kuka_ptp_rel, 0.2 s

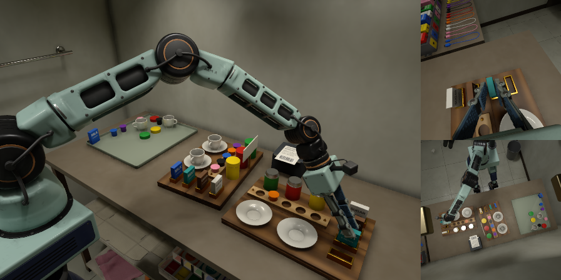R joints 20 66 -31 68 -4 31 65, 523 -536 873, -2 -57 -82, -100 2 0, 23. Torso joints 386. Base. Camera -110 -559 1424, 71 52 -49, 58 -81 -1

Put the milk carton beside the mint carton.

PTP_REL {A1 -1.85, A2 -3.77, A3 -0.16, A4 4.34, A5 -0.47, A6 -0.85, A7 -0.95}
